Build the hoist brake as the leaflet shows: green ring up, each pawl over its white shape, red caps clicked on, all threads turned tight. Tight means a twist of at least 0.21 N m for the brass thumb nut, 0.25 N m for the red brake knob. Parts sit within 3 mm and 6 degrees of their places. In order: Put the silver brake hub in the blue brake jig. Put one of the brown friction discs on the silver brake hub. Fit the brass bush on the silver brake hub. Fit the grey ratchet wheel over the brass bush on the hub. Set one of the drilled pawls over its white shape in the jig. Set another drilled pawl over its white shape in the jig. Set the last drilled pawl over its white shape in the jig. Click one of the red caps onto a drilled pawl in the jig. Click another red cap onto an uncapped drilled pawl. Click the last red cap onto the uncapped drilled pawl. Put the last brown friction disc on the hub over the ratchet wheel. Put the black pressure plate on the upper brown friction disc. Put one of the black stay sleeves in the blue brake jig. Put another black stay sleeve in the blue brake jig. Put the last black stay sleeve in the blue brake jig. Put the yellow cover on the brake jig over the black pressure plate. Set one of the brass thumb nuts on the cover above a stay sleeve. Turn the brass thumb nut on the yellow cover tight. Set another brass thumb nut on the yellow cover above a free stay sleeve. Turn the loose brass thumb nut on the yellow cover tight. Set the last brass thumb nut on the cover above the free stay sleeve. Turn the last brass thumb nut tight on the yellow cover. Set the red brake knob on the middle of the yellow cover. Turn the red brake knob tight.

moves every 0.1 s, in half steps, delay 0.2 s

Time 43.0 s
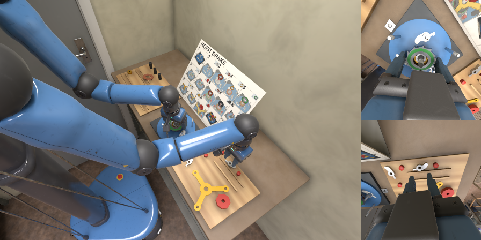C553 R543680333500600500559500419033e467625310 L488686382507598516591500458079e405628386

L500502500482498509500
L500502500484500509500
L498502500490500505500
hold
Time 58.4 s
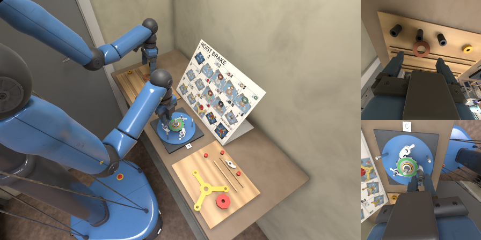C553 R477672378500600500426500433020e436633311 L448679473483598490552500415087e402624421

R496532504502504500500
R500518500
hold
R500500500
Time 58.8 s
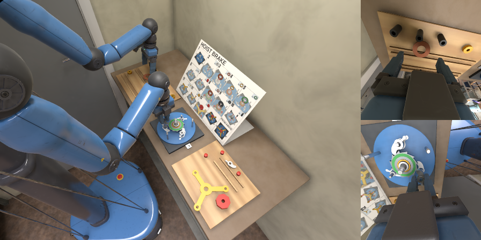C553 R475680382500600500420500440020e436633313 L448679473483598490552500415087e402624421

hold
hold
hold
hold
R500506498498496500500
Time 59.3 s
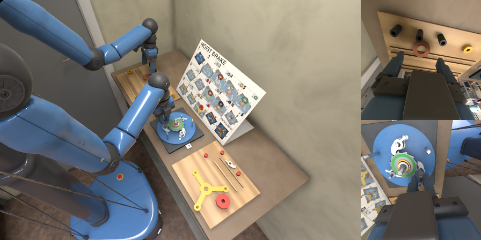C553 R475680382500600500420500440020e436633312 L448679473483598490552500415087e402624421

R500514498498494500500
R500516500
R500516500
R498516500
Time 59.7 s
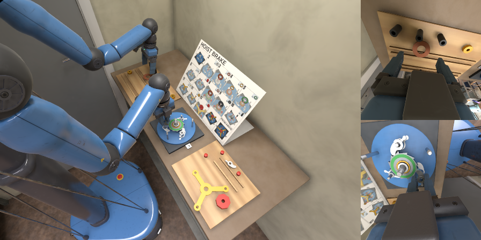C553 R475682381500600499421500438020e436633313 L448679473483598490552500415087e402624421

R498516500
R500512500
R500510500
hold
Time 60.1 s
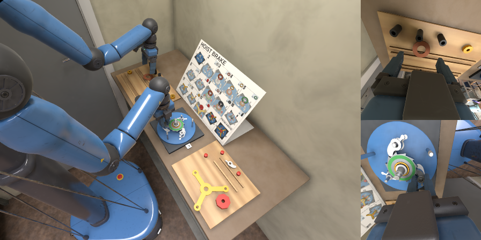C553 R475686381500600499421500438020e436633312 L448679473483598490552500415087e402624421

hold
hold
R500500500500500500510
R500500500500500500508
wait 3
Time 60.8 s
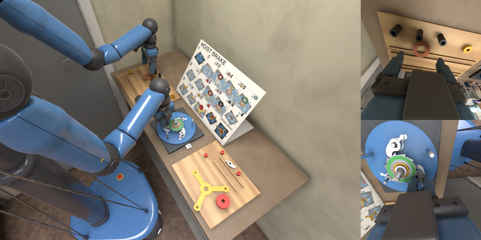C553 R475687382500600499421500438020e436633312 L448679473483598490552500415087e402624421

hold
hold
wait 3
R500478498500500500504
R502456498
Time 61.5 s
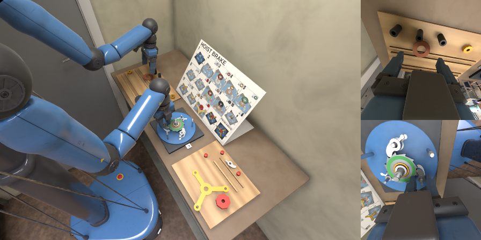C553 R475687382500600499421500438028e436633312 L448679473483598490552500415087e402624421

R512442491
R525440483
R548462467500498500500
R571488454500496500500
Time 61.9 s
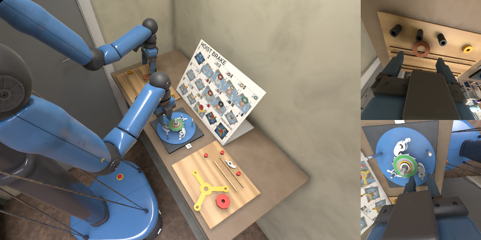C553 R477677380500600500421500438032e437633313 L448679473483598490552500415087e402624421

R589500441500494500500
R598500434500494500500
R602500430500494500500
R604500430498492498500
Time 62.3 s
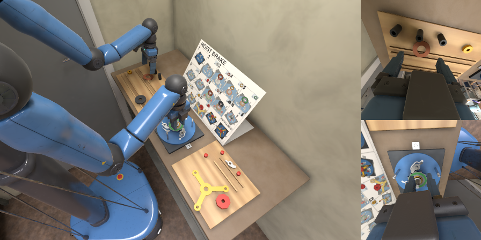C553 R494674369500600500423500436032e440632312 L448679473483598490552500415087e402624421

R604500430498492498500
R604500430500492500500
R604500432500494500500
R602500432500494498500
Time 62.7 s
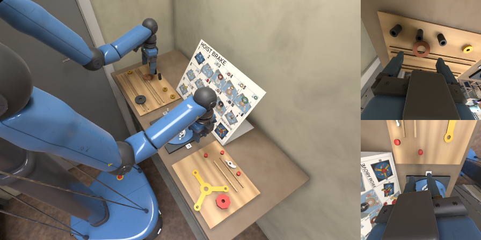C553 R517674354499600500427500432032e449631312 L448679473483598490552500415087e402624421

R595500436500494498500
R581506447500494498500
R558530463
R535552476498496498500
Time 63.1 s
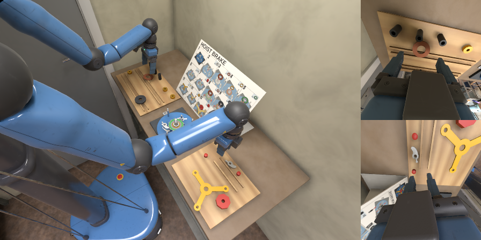C553 R538674339499600501430500428032e462627312 L448679473483598490552500415087e402624421

R517550489
R506536498
R500518500
R498506500
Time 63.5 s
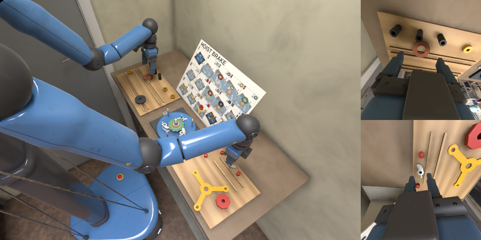C553 R545684335500600500432500427032e469624311 L448679473483598490552500415087e402624421

hold
hold
hold
R500516500
R500532502500502502500
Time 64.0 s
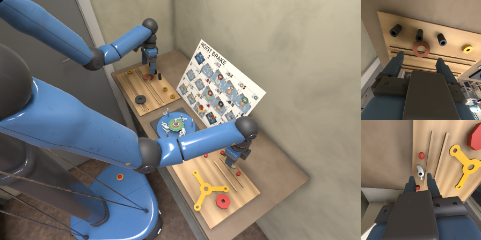C553 R545685335500600500432500427032e469624311 L448679473483598490552500415087e402624421

R500534502
R500528500
R500516500
hold
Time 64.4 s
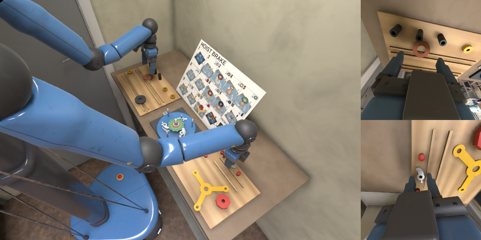C553 R545691335499600500431499427032e470623312 L448679473483598490552500415087e402624421

hold
hold
hold
hold
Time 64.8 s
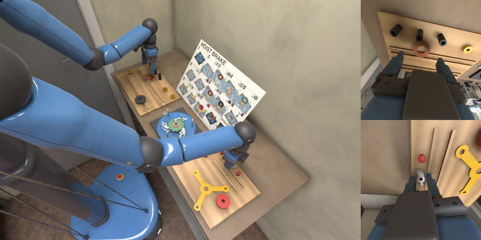C553 R545693335499600500431499427032e470623312 L448679473483598490552500415087e402624421

R500500500502500500479
hold
hold
hold
hold
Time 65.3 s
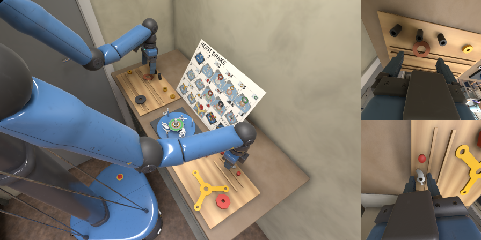C553 R545693335499600500431500427025e470623311 L448679473483598490552500415087e402624421

hold
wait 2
R500482500500496498500
R498462500500490498500
R496442502500476500500
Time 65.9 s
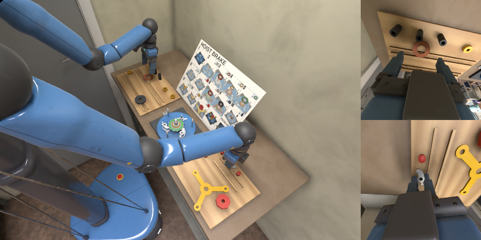C553 R545692335499600500432500427020e470623311 L448679473483598490552500415087e402624421

R494428504500458502500
R491430511498438500500
R485444519498426500500
R476464527500420502500
